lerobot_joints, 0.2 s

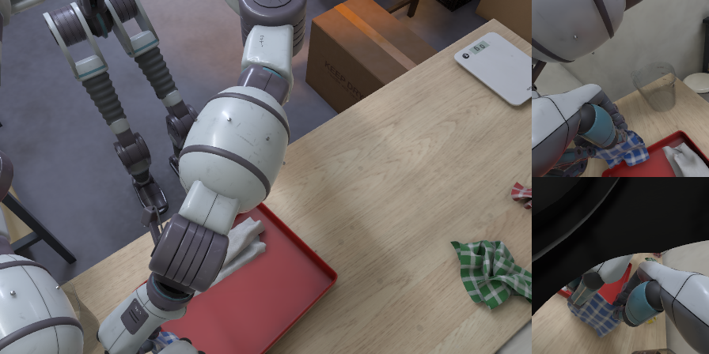R joints 113 28 -73 33 112 -95 -90, 918 -292 1001, 0 0 -100, -13 99 0, 0, tips 22 45 154, 31 63 155, 6 66 155. L joints 118 -3 -92 52 111 -56 -33, 828 -308 1000, 0 -1 -100, -14 99 -1, 0, tips 22 -46 154, 30 -65 155, 10 -63 156. Torso joints 430. Base. Camera 1067 -233 1790, -41 29 -87, 58 81 0
{"right_j1.pos": 112.7, "right_j2.pos": 27.7, "right_j3.pos": -73.1, "right_j4.pos": 33.3, "right_j5.pos": 112.4, "right_j6.pos": -95.1, "right_j7.pos": -89.9, "right_grip.pos": 0, "right_thumb_x.pos": 21.8, "right_thumb_y.pos": 45.2, "right_thumb_z.pos": 154.2, "right_index_x.pos": 30.8, "right_index_y.pos": 63.1, "right_index_z.pos": 155.1, "right_middle_x.pos": 6.2, "right_middle_y.pos": 65.7, "right_middle_z.pos": 154.9, "left_j1.pos": 117.9, "left_j2.pos": -3.0, "left_j3.pos": -91.5, "left_j4.pos": 51.8, "left_j5.pos": 110.7, "left_j6.pos": -56.4, "left_j7.pos": -33.4, "left_grip.pos": 0, "left_thumb_x.pos": 21.6, "left_thumb_y.pos": -46.2, "left_thumb_z.pos": 154.0, "left_index_x.pos": 30.4, "left_index_y.pos": -64.9, "left_index_z.pos": 155.0, "left_middle_x.pos": 10.2, "left_middle_y.pos": -63.2, "left_middle_z.pos": 155.7, "t1.pos": 429.7, "forward.pos": 0.0, "left.pos": 0.0, "turn_left.pos": 0.0}

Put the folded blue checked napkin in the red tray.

{"right_j1.pos": 111.5, "right_j2.pos": 28.4, "right_j3.pos": -73.5, "right_j4.pos": 38.6, "right_j5.pos": 110.8, "right_j6.pos": -92.5, "right_j7.pos": -86.7, "right_grip.pos": 0, "right_thumb_x.pos": 26.1, "right_thumb_y.pos": 83.5, "right_thumb_z.pos": 137.3, "right_index_x.pos": 27.8, "right_index_y.pos": 38.0, "right_index_z.pos": 143.3, "right_middle_x.pos": 6.9, "right_middle_y.pos": 53.1, "right_middle_z.pos": 148.3, "left_j1.pos": 116.2, "left_j2.pos": 1.1, "left_j3.pos": -91.0, "left_j4.pos": 57.0, "left_j5.pos": 109.6, "left_j6.pos": -53.6, "left_j7.pos": -33.2, "left_grip.pos": 0, "left_thumb_x.pos": 25.9, "left_thumb_y.pos": -83.9, "left_thumb_z.pos": 137.2, "left_index_x.pos": 28.7, "left_index_y.pos": -41.3, "left_index_z.pos": 143.3, "left_middle_x.pos": 7.4, "left_middle_y.pos": -49.4, "left_middle_z.pos": 148.2, "t1.pos": 429.6, "forward.pos": 0.1, "left.pos": -0.1, "turn_left.pos": 0.0}
